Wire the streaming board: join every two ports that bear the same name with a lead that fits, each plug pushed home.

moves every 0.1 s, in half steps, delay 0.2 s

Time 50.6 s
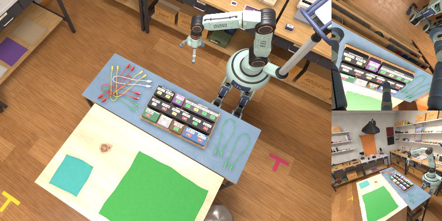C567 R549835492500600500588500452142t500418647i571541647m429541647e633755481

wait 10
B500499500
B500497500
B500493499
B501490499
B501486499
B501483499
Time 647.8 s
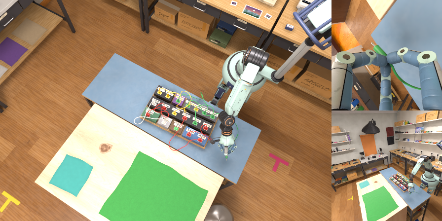C567 R597873337514579440534553577001t500493630i509503633m492503633e621772435

R460466524506528475500t500511492i478490480m522489480
R460468524506528475500t500512491i478489479m523489478
R459468522506528475500i477489478
R457468523506528475500t500513491m524488477
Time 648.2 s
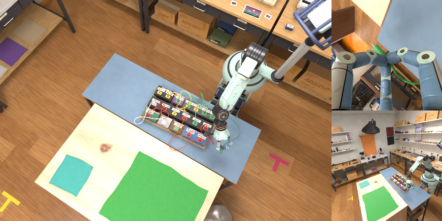C567 R588865342516578439559542569001t500493630i509503633m492503634e619770440

R459472525506528475500t500513490i476488477m524488476
R460476524506528475500t500514490i476488476m525488475
R460482524507526474500t500514489i475488474m526487474
R459486525507526474500
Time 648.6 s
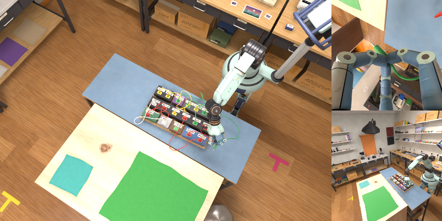C567 R579858347518577439579526555000t500493630i509503634m492503634e616769444

R457488526507528474500t500515488i474487473m527486472
R459488525509528475500i473487472m527486471
R459488525507526477500t500516487i473486471m528486470
R457490526509526475500i473486470m528486469
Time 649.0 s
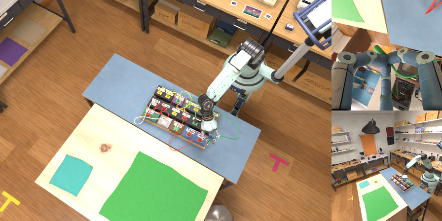C567 R570855353520577439592506538000t500493630i509503634m492503634e613769446

R457492526507528474500t500517486i472486469m529486468
R459492525507528474500i472486468m529485467
R457492523509526475500t500518485i471485467m529485466
R456494525509526475500i471485466m530485465
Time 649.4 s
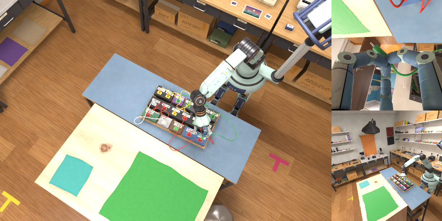C567 R561853358522576439597486519000t500494630i509503634m492503634e608771447

R459496525510526474500t500518484i470485465
R457496526509526473500m530484464
R457498526509526475500
R457502526510526474500
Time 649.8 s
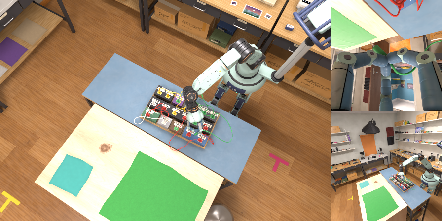C567 R552851364525576440594467498000t500494630i509503634m492503634e603773448

R457508526510526474500
R457514526510526474500
R459516525510524474500
R459518525512524473500
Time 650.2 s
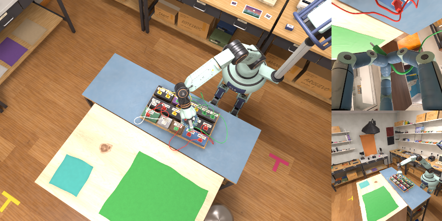C567 R543851369528575440584451477000t500494630i508503634m492503634e596778449

R459522525512524473500
R459534525512524473500
R460548524513524475500
R463562524515524473500
